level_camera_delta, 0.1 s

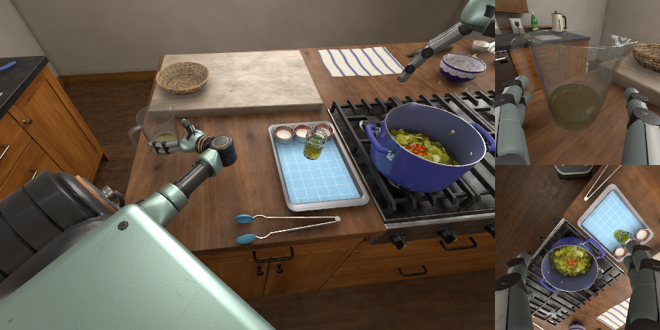R 351 234 373, 0 100 0, -78 0 63, 126, tips 0 -75 146, 12 74 147, -12 74 147. L -262 563 606, -82 20 53, 54 0 84, 126, tips 0 75 146, 12 -74 147, -12 -74 146. Camera 644, 0 77 64, 100 0 0

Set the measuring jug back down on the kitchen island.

R500500500500500500500 L531487477500500500500t500500500i500500500m500500500
